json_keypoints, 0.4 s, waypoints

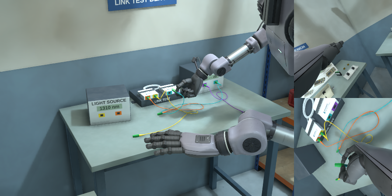R 396 -475 130, 86 47 -20, -4 -33 -94, 0, tips 15 37 108, 22 56 109, 5 45 63, -12 42 56, -28 40 51. L 384 249 226, 51 -15 -85, -85 5 -52, 29, tips 56 -104 74, 30 -143 97, 5 -153 102, -20 -145 97, -44 -122 85. Base. Camera 379 1088 789, 9 -91 -40, -100 -9 -3
{"right": {"points": [292.4, -530.6, 153.8, 396.3, -471.4, 139.5, 395.5, -478.0, 120.6], "thumb": [15.4, 36.7, 108.0], "index": [21.7, 55.7, 109.2], "middle": [5.0, 45.4, 62.9], "ring": [-11.7, 42.4, 56.4], "little": [-27.8, 40.5, 50.7]}, "left": {"points": [322.8, 266.4, 327.3, 363.5, 249.8, 212.9, 405.2, 247.5, 238.7], "thumb": [55.9, -104.1, 73.9], "index": [30.3, -142.9, 96.9], "middle": [5.0, -153.3, 102.1], "ring": [-20.1, -144.7, 97.4], "little": [-44.3, -122.0, 84.8]}, "base": [0.0, 0.0, 0.000]}

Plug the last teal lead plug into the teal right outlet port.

{"right": {"points": [279.3, -555.0, 113.4, 395.5, -523.3, 112.5, 393.6, -523.6, 92.6], "thumb": [16.6, 46.2, 103.5], "index": [20.6, 47.6, 104.8], "middle": [5.0, 45.5, 62.9], "ring": [-11.7, 43.0, 55.8], "little": [-27.5, 40.1, 51.1]}, "left": {"points": [322.9, 266.2, 327.4, 363.9, 249.8, 213.1, 405.2, 247.3, 238.6], "thumb": [55.3, -103.9, 73.7], "index": [30.2, -142.8, 97.4], "middle": [5.0, -153.4, 102.4], "ring": [-19.8, -144.8, 97.2]}}
